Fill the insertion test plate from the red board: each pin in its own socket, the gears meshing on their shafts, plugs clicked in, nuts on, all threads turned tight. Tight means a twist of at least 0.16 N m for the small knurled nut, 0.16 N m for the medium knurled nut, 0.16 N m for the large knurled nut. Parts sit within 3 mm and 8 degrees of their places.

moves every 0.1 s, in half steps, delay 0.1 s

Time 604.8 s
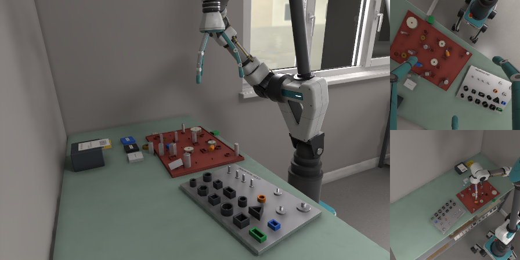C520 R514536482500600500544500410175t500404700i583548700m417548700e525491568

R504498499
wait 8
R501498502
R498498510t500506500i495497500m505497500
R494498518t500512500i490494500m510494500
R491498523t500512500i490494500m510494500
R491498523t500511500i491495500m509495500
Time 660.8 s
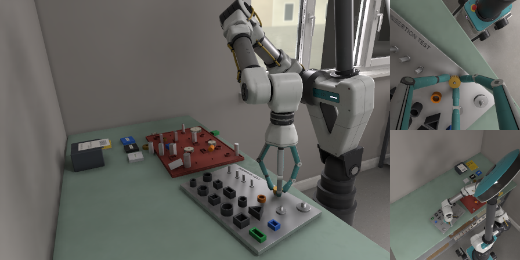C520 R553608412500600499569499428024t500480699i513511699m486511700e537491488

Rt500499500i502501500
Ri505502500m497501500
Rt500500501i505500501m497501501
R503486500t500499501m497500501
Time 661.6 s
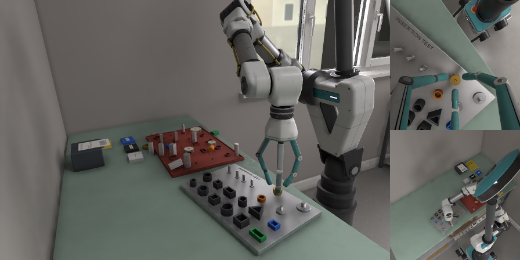C520 R552603413500600499572499430036t500475699i521513700m479512700e537489490

R419454597501420501500i501500500
R406476614501406501500
R399492622501400501500
R397498625501396501500
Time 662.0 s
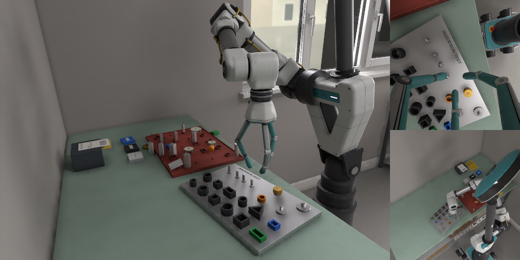C520 R540596427500600499594500465039t500474699i522513699m478513700e530491509

R397500625501396501500e455564650
R397500625501394501500e467568642
R397498625501394501500e480566643
R397498625501394501500e489568635
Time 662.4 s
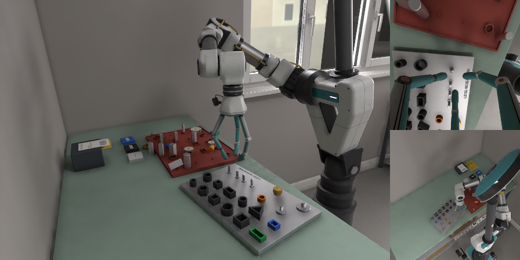C520 R524596447501600498598500520039t500474699i522513699m478513700e522501532

R397498625500394503500e499568630
R397498625500394503500e507566621
R397498625500394503500e514564614
R398500626501394501500e517562601
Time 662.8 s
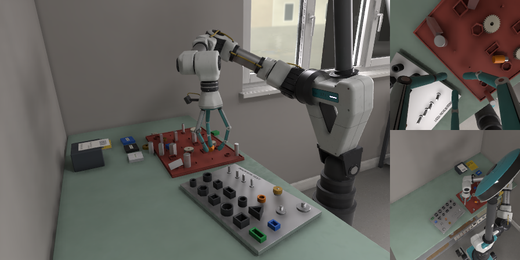C520 R507596467501600498572501569039t500474699i522513699m478513700e521511553

R398500626503394503500e521556591
R398500626501394501500e523552582
R397498625500394503500
R397496625500394503500
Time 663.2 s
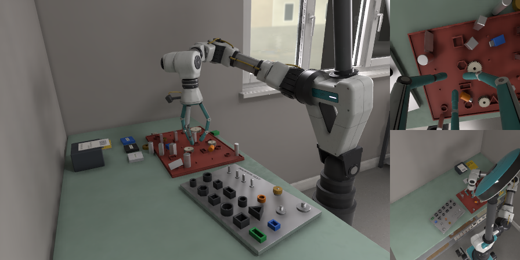C520 R489596489501600499517501599039t500474699i522513699m478513700e525521571

R397498625500394503500
R398498626501394501500
R398498626501394501500e515532535
R399498622501396501500e508522521
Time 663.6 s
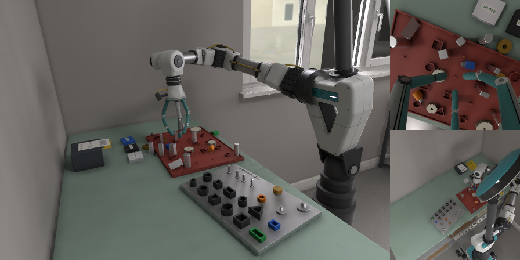C520 R475596506501600499468502595039t500474699i522513699m478513700e528527578

R403498617500400503500e507518517
R418500601500414503500
R438508579500434503500
R462512549503456503500
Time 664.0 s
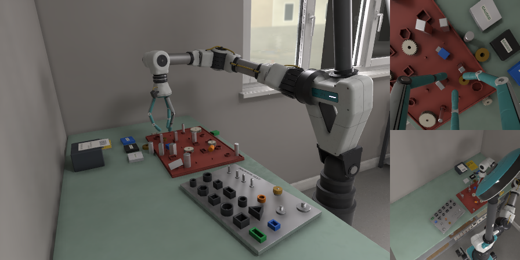C520 R459597526501600499423502564039t500474699i522513699m478513700e529530581

R480510525
hold
hold
hold
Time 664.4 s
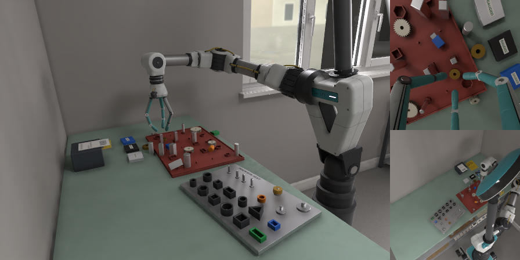C520 R456598529501600500417501556039t500474699i522513699m478513700e529531581

R503498497500500500500
hold
R503506497
R505522497499500501500
R505538497
R505548497
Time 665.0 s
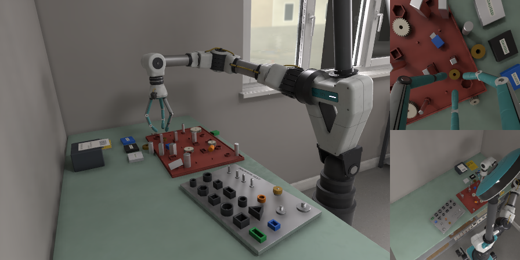C520 R456600529501600500417500556039t500474699i522513699m478513700e529532581

R504548496
R503546497
R504538498
hold
